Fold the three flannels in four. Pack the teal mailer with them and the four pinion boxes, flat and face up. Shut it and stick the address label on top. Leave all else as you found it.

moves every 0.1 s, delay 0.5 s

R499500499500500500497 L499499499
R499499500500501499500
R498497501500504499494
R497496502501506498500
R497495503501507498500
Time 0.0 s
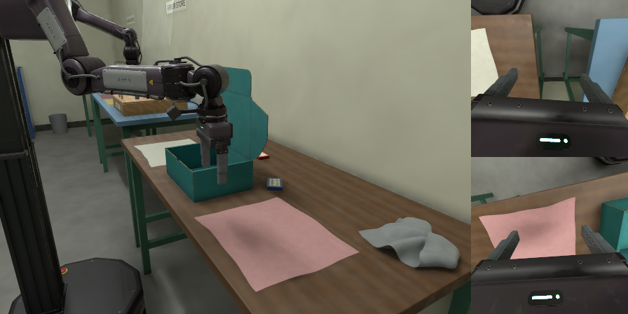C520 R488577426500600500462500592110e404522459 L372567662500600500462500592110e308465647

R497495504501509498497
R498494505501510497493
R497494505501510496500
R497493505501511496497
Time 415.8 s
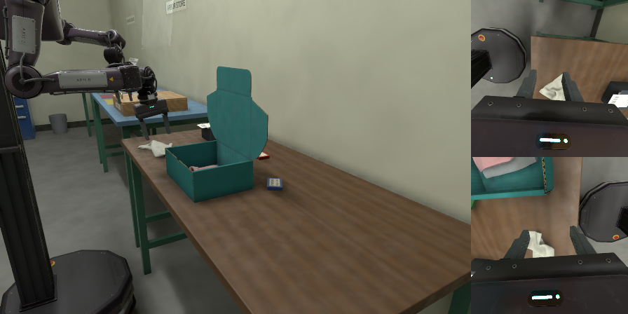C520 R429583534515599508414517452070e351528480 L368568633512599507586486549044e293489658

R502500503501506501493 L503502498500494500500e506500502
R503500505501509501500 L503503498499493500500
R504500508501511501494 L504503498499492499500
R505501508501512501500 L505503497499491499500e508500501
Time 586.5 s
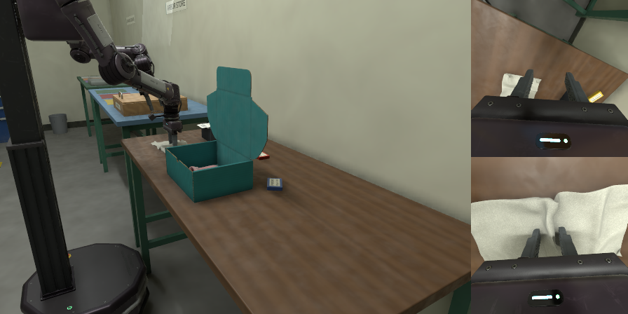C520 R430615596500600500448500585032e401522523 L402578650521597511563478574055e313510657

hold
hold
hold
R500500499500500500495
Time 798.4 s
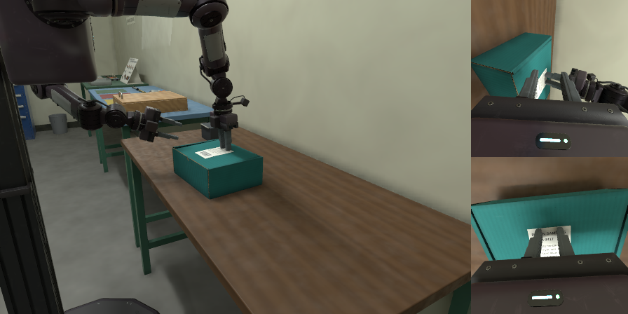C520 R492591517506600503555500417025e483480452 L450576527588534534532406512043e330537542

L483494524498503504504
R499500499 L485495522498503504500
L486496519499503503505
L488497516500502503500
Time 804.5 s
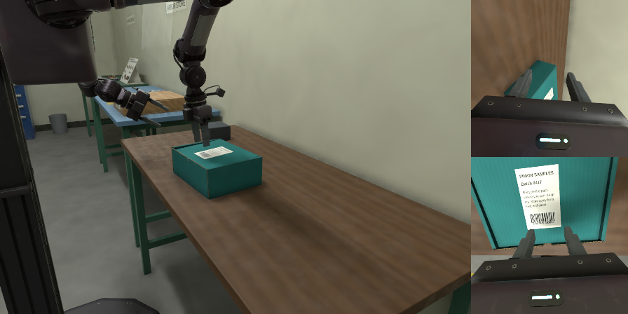C520 R474579500510599506556500417053e490470437 L431571556584550521549414512060e330484574

R511494467504500495500
R513494465504500495505
R514495464504500495500e501504453
R513495463504500494504e499516444
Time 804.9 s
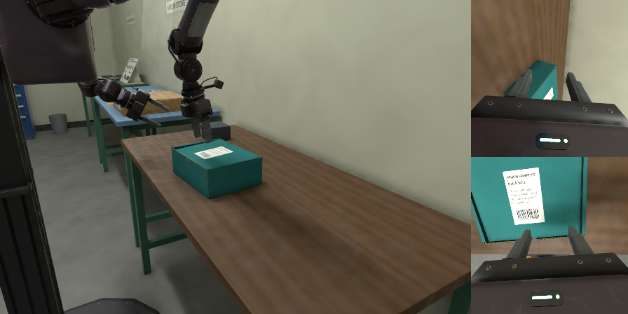C520 R476573490517598511556500417065e492465427 L431571556584550521549414512060e330484574

R512495465503500494500e494523439
R512496468503500495503e488522442
R510497474503500496500e485519450
R507497480502500497500e486515462
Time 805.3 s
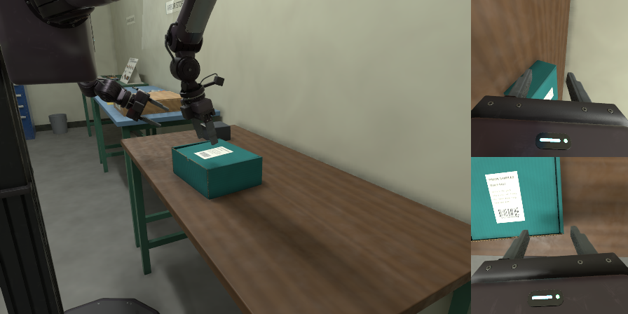C520 R481571476525595517556500417073e494463411 L431571556584550521549414512060e330484574

R504499488e491510479
hold
hold
hold
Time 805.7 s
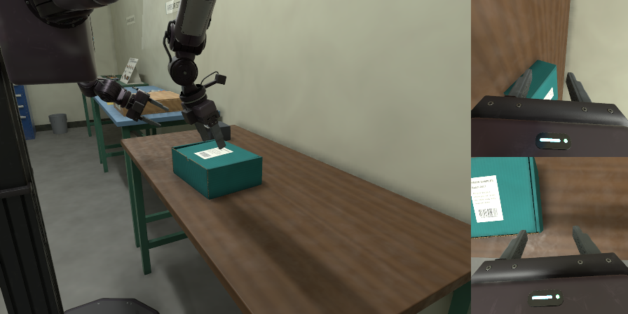C520 R487569461532592522556500417080e491471385 L431571556584550521549414512060e330484574

R496501508499500501497
R493503516498500503500
R491505524497500504500
R489507529496500505500
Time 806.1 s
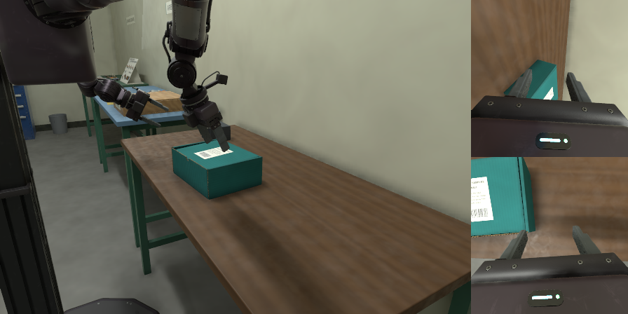C520 R489568456535591523556500417080e486475374 L431571555584550521549414512060e330484574

R487507533496500506497
R486507535496500507500
R486508534496500507497e505502552
R487509533496500506500
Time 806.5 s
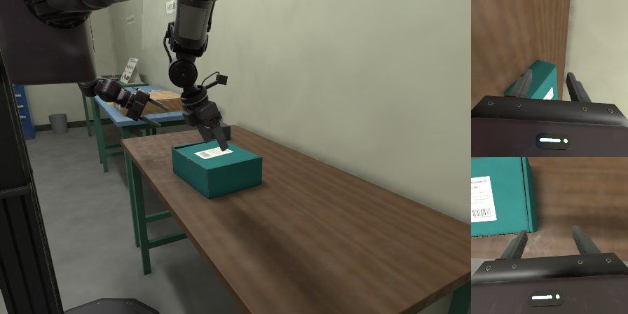C520 R488569460533592522556500417080e489475380 L431571555584550521549414512060e330484574

R488509531496500506497
R489509528496500506500
R491509524497500505497
R492510521498500504500
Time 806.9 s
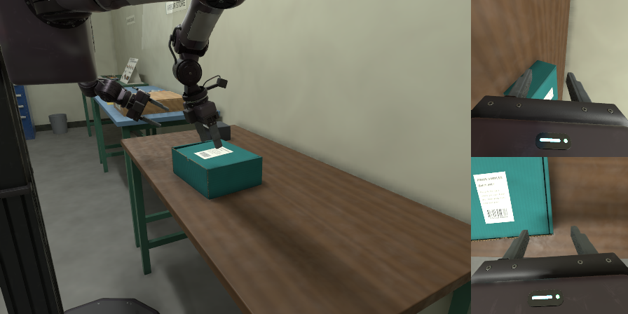C520 R483572474524596516556500417073e495475402 L431571556584550521549414512060e330484574

R493512520498500504497
R493513520498500504500
R494513518498500503497
R495513515498500503500
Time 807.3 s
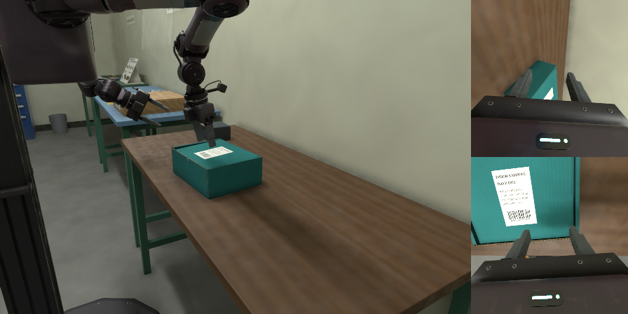C520 R478577489515598509556499417067e495478421 L431571556584550521549414512060e330484574

R496512511498500502497
R498510506499500501500
R499508502500500501497
R499506499
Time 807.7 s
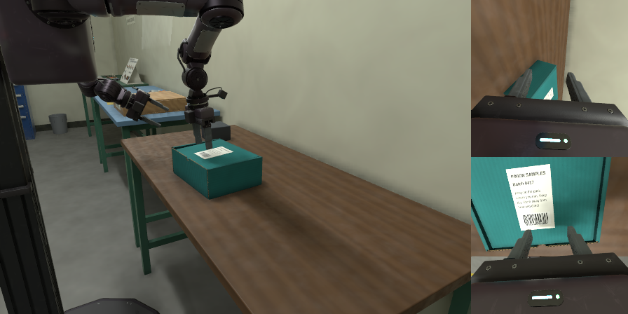C520 R475582499508600505556500417061e492482432 L431571556584550521549414512060e330484574

R500505498501500500497
R500505499
R500505499500500500497
R499504499
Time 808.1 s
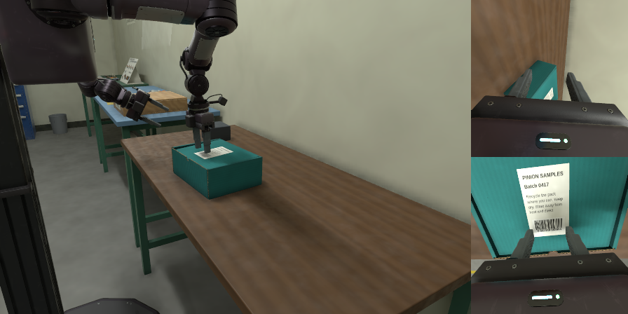C520 R473588505505600502556499417055e490486440 L431571556584550521549414512060e330484574

R499503499500500500497
R499503499
R500503498500500500497
hold
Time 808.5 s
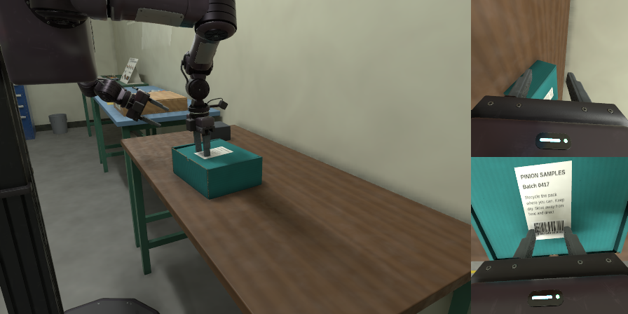C520 R473591505504600503556500417049e489488440 L431571556584550521549414512060e330484574

R500503497500500499497
hold
R500503497500500500497
hold
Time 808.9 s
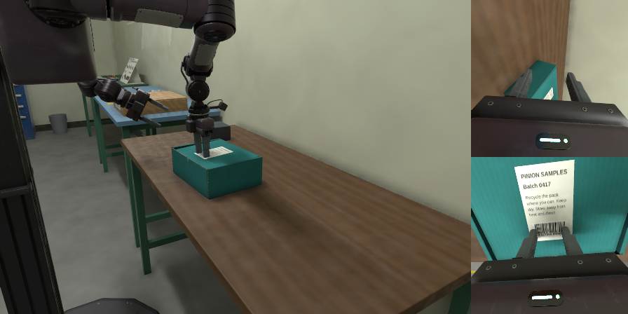C520 R473592505504600503556500417043e489489440 L431571556584550521549414512060e330484574

R501504497500500500497
hold
R500503498500500500497
hold
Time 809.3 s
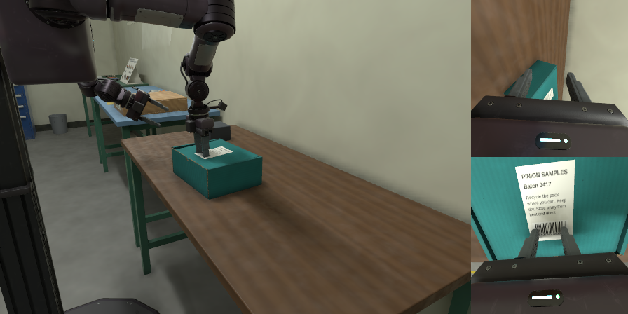C520 R473592505505600503556500417039e489489440 L431571556584550521549414512060e330484574

R500503498500500500497
hold
R500503498500500499506
R500499498
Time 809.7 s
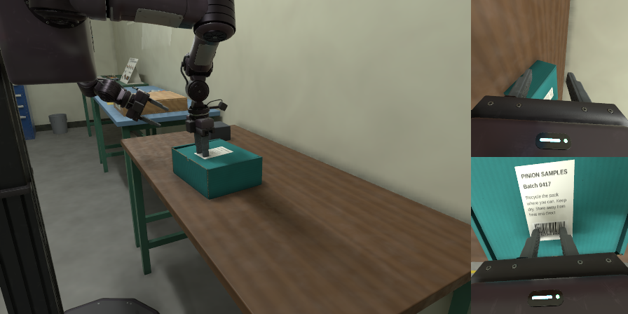C520 R473592505504600503556500417034e489489440 L431571556584550521549414512060e330484574

R501495499
R506492503
R510493506
R509498506
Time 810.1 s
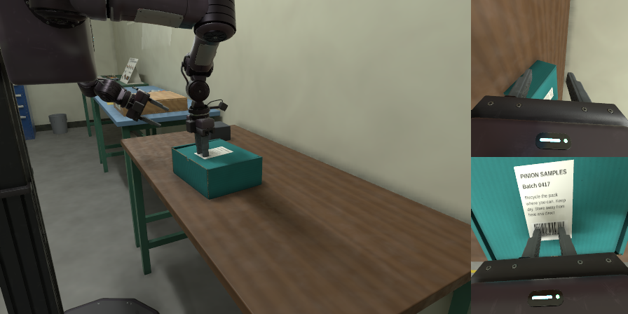C520 R473592505504600503556500417030e489489440 L431571556584550521549414512060e330484574

R507502504
R504506502
R501508500
hold
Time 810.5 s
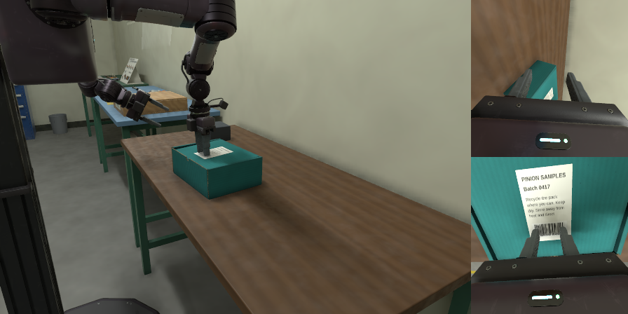C520 R475590506505600503556500417036e489488440 L431571556584550521549414512060e330484574

hold
R499503498
hold
R499499498
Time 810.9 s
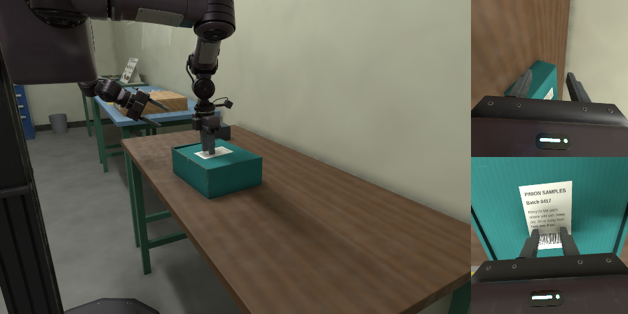C520 R478591508505600503556499417036e488488442 L431571556584550521549414512060e330484574

R500495499
R505492502e499493504
R510493505
R510498506
R508503505
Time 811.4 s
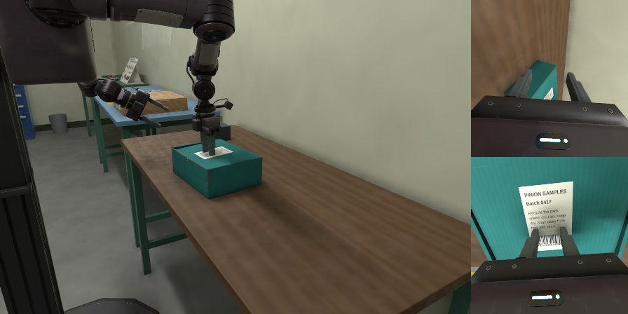C520 R478591508505600503556500417036e488488442 L431571556584550521549414512060e330484574

R504506502
R501507499
R500504498
R500503498
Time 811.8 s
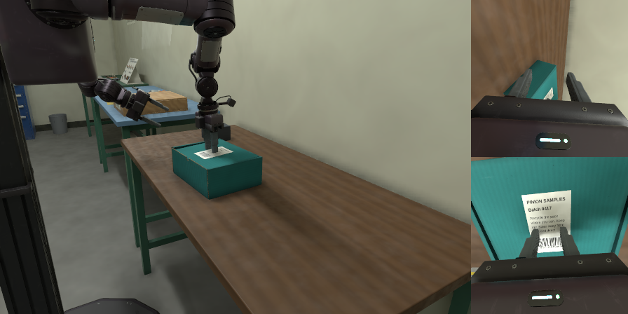C520 R481589510505600503556499417036e488486443 L431571556584550521549414512060e330484574

hold
hold
R500499498
R501494498
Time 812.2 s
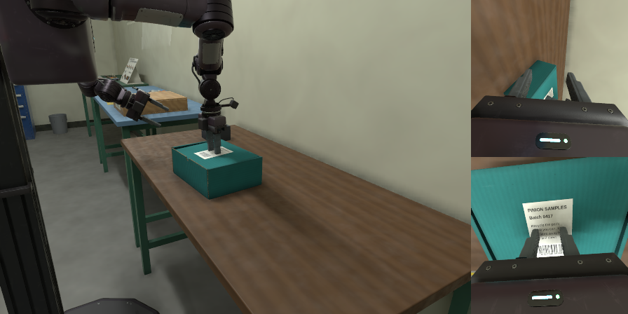C520 R483591511505600503556500417036e487488444 L431571556584550521549414512060e330484574

R505492502
R510493506
R510498506
R507503504
R503506502
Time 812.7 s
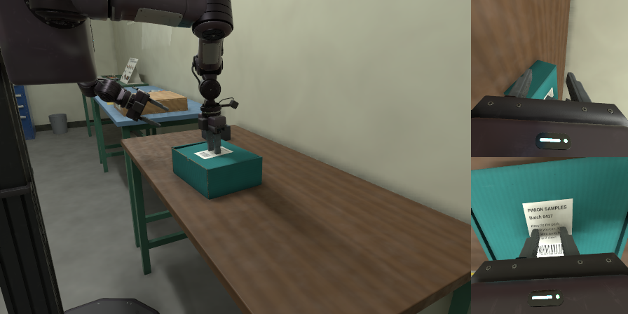C520 R483591511505600503556500417036e487488444 L431571556584550521549414512060e330484574

R501507500
R500505498
hold
hold
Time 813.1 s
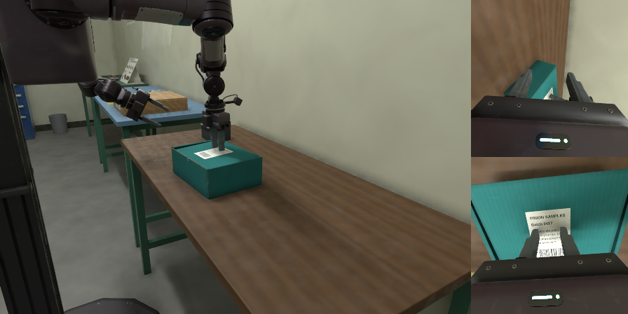C520 R486589513505600503556500417036e487486445 L431571556584550521549414512060e330484574

R500502498
R500499498
R501494498
R506492502
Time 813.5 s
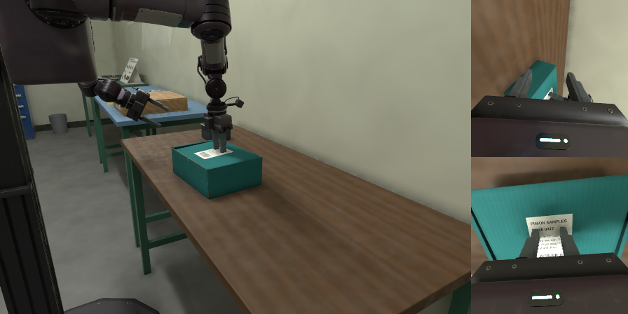C520 R487591515505600503556500417036e486488446 L431571556584550521549414512060e330484574

R510493506
R509498506
R507503504
R504506501
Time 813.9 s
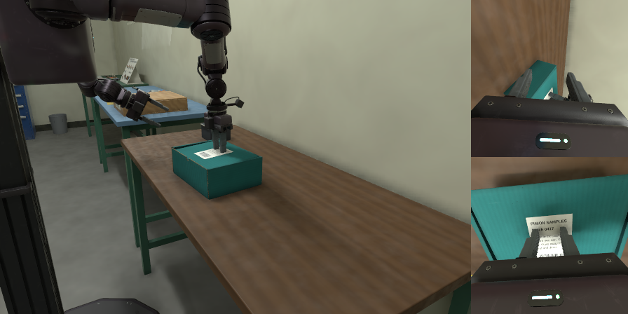C520 R487591515505600503556500417036e486488446 L431571556584550521549414512060e330484574

R501507499
hold
R499503498
hold
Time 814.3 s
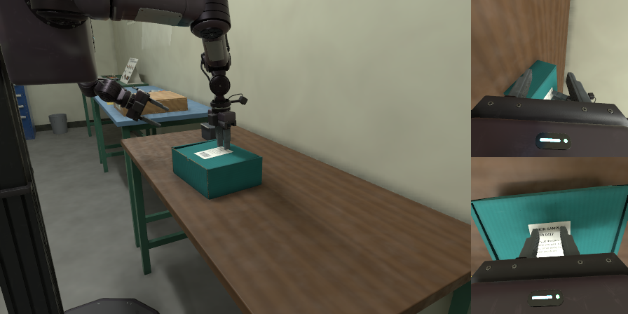C520 R491589517505600503556500417036e485487448 L431571556584550521549414512060e330484574

hold
hold
R499500498
R499497498
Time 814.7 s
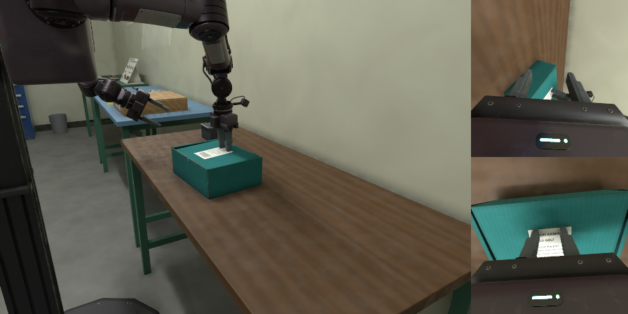C520 R492591518505600503556500417036e485488449 L431571556584550521549414512060e330484574

R499493498
R499489498
R499488498
R500487498500500500509
R500486492500500500500
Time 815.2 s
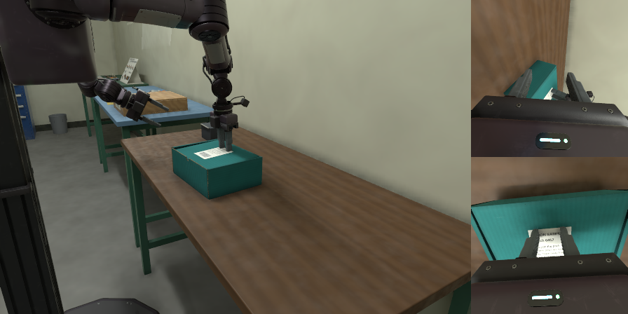C520 R492591518505600503556500417036e484488449 L431571556584550521549414512060e330484574

R501484485501500499515
R502482476503500497500
R503481466503500496510
R504480460503500495500e515482458
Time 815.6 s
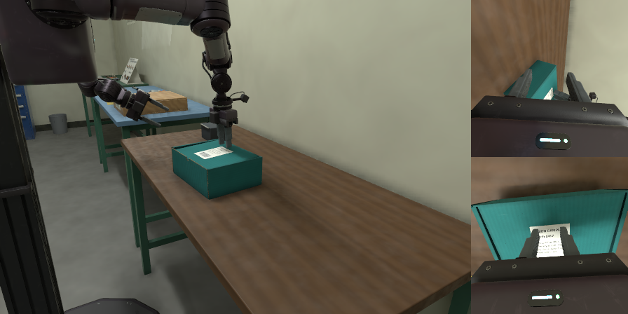C520 R492586517505600503556500417036e485486448 L431571556584550521549414512060e330484574

R504481457504500495506e512483457
R503484457504500495500
R503488458503500495505
R503491459502500496500
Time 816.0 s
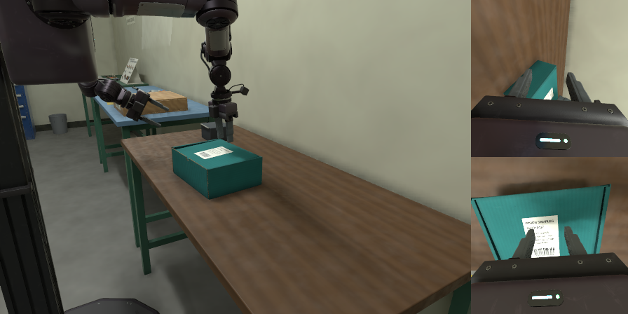C520 R493579510508600505556500417058e490481440 L431571556584550521549414512060e330484574

R504493459502500497504
R504494458502500497500
R504495456502500496504
R504495455503500496500
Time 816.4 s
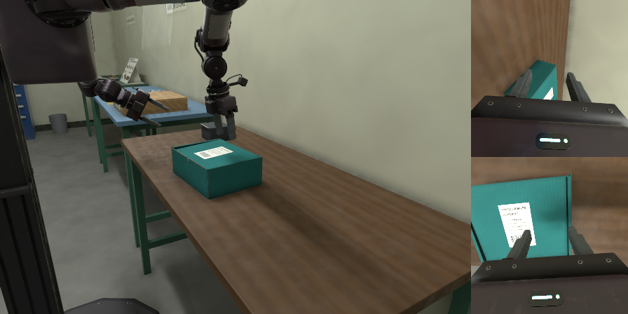C520 R494572491516598511556500417070e495474419 L431571556584550521549414512060e330484574

R504496455503500497504e483500447
R504496457502500497500
R504496459502500496504
R503497463502501497500
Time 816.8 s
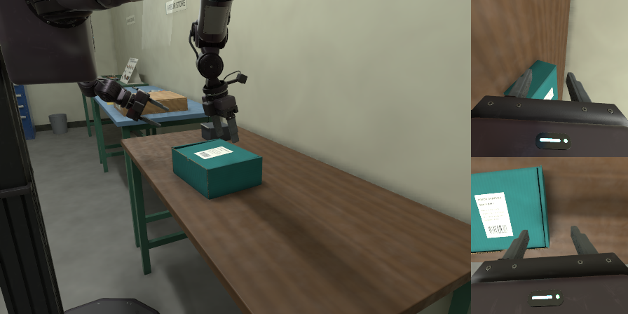C520 R496569473522597514556500417078e495473399 L431571556584550521549414512060e330484574

R502498467501501498504
R502498472501500498500
R502498478501500498500
R501499488
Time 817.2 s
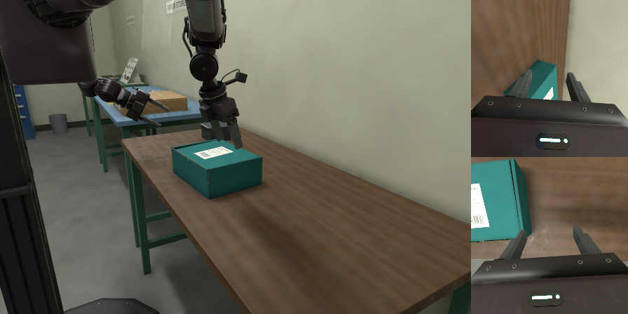C520 R497567454527594518556500417086e487473375 L431571555584550521549414512060e330484574

hold
hold
R499499500
hold
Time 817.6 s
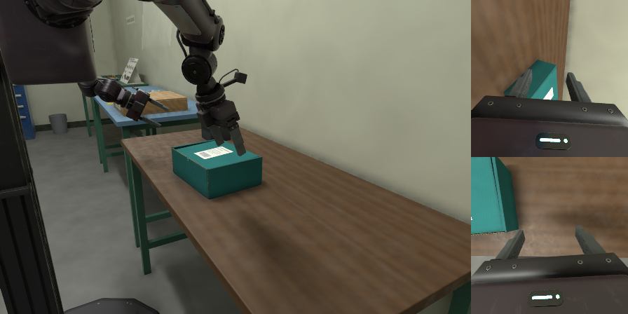C520 R499566440531593520556500417090e473477357 L431571555584550521549414512060e330484574

hold
hold
hold
hold
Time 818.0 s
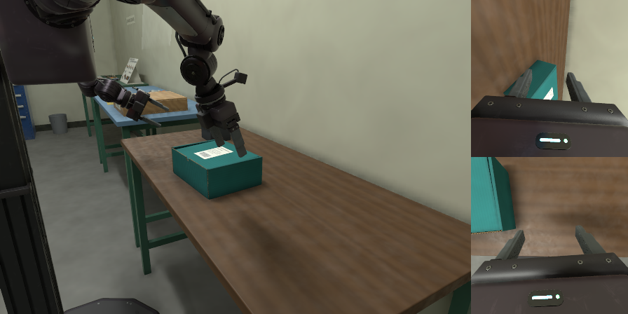C520 R499566439531593520556500417090e469479353 L431571556584551521549414512060e330484574

hold
hold
hold
hold
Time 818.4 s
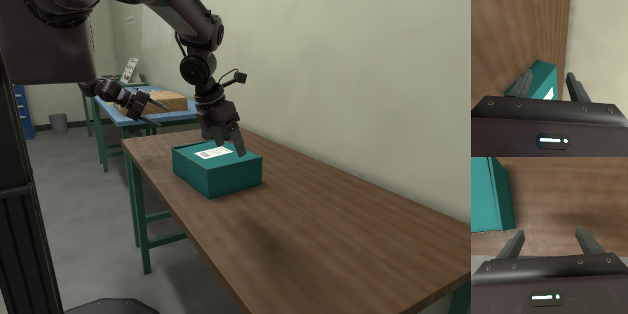C520 R499566438531593520555500417090e469479353 L431571555584550521549414512060e330484574

hold
hold
hold
hold
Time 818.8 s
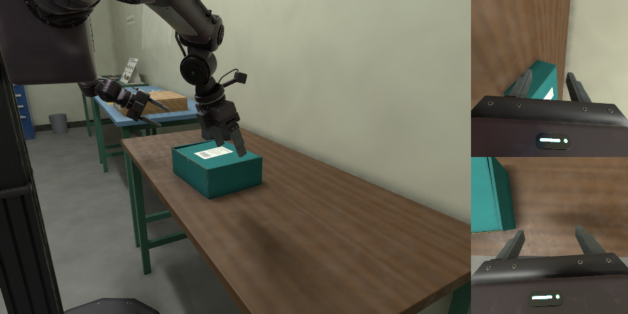C520 R499566438531593520555500417090e469479353 L431571556584550521549414512060e330484574

hold
hold
hold
hold
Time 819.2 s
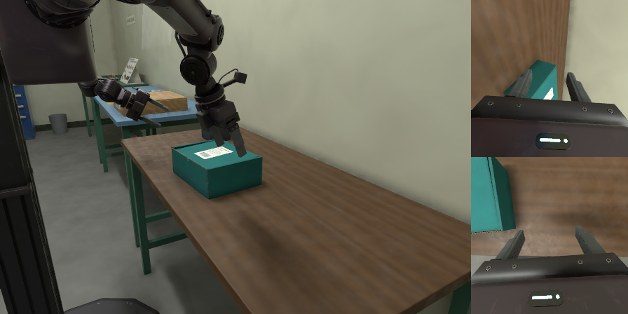C520 R499566438531593520555500417090e469479353 L431571555584550521549414512060e330484574

done
